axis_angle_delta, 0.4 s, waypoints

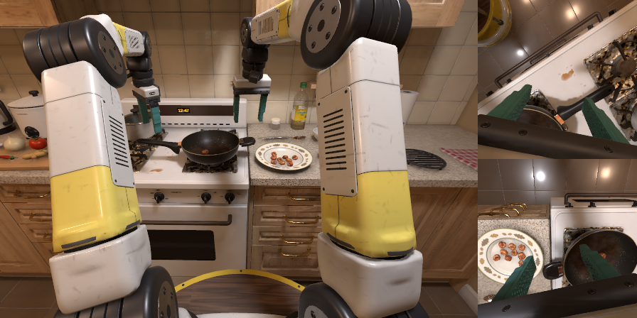R 676 -22 261, 18 6 -98, -22 97 2, 76. L 689 331 229, 7 5 -100, 71 70 9, 87. Camera -45 2 516, 86 1 -51, 1 -100 0

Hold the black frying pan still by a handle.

right position: 5.4 9.3 -4.2; rotation: 0.11 -0.69 0.71 7.6; gripper: 6.7
left position: 4.3 1.9 -2.6; rotation: 0.11 -0.07 -0.99 20.7; gripper: 8.1
